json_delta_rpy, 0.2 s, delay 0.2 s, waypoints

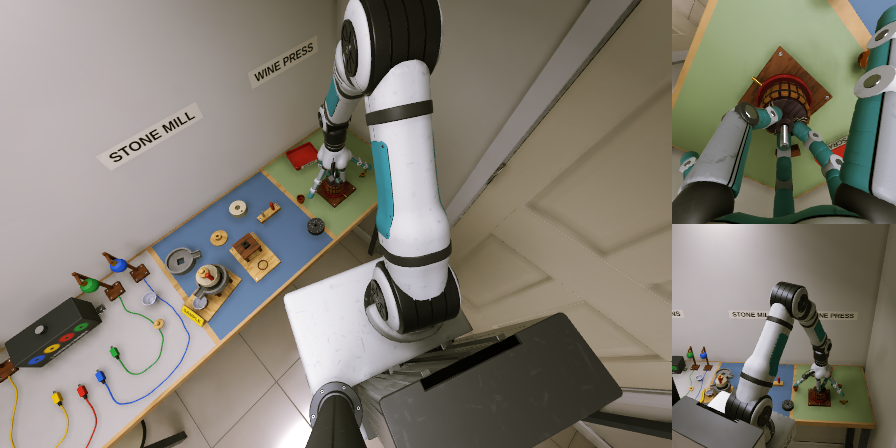R 544 -49 80, 0 0 -100, 99 16 0, 18, tips 0 -17 147, 113 -37 129, 10 14 147, -10 13 147, -113 -37 129. Camera 2 163 850, 43 -17 -89, -37 -93 0

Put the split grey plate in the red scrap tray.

{"arm": {"position": {"x": 2.4, "y": 1.4, "z": 35.5}, "grip": 0.01, "thumb": {"thumb_x": 0.0, "thumb_y": 10.7, "thumb_z": -7.1}, "index": {"index_x": -9.8, "index_y": 3.1, "index_z": 8.6}, "middle": {"middle_x": -6.1, "middle_y": -8.1, "middle_z": -6.0}, "ring": {"ring_x": 5.0, "ring_y": -7.5, "ring_z": -6.0}, "little": {"little_x": 9.9, "little_y": 3.1, "little_z": 8.6}}}
